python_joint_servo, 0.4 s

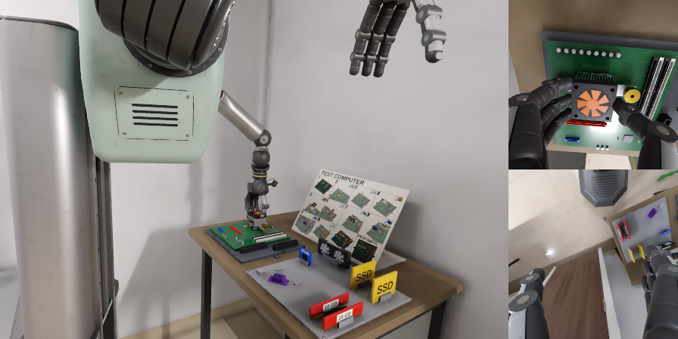R joints 157 31 -116 119 -74 54 82, 385 -145 573, 0 0 -100, 0 100 0, 126, tips 0 -75 145, 23 74 147, 0 74 147, -23 74 147. L joints 84 81 -123 80 -51 4 -158, 371 625 82, 0 2 -100, 35 -94 -2, 49, tips 0 33 143, 23 -33 146, 0 -33 146, -23 -33 146. Torso joints 904. Base. Camera 91 -561 482, 21 96 -18, 98 -20 5
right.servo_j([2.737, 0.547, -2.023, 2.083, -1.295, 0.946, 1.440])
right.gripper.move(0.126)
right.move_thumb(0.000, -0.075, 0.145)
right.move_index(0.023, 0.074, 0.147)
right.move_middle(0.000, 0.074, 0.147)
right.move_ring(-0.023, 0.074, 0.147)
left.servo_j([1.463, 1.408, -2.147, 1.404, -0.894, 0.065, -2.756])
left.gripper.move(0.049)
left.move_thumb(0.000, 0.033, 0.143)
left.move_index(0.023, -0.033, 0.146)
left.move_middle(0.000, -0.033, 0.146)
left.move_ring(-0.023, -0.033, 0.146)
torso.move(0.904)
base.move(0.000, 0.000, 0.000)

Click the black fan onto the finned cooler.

right.servo_j([2.733, 0.533, -2.024, 2.069, -1.295, 0.949, 1.436])
left.servo_j([1.419, 1.374, -2.164, 1.362, -0.843, 0.092, -2.750])
left.gripper.move(0.034)
left.move_thumb(0.000, -0.011, 0.121)
left.move_index(0.023, -0.005, 0.138)
left.move_middle(0.000, -0.005, 0.138)
left.move_ring(-0.023, -0.006, 0.138)
torso.move(0.903)
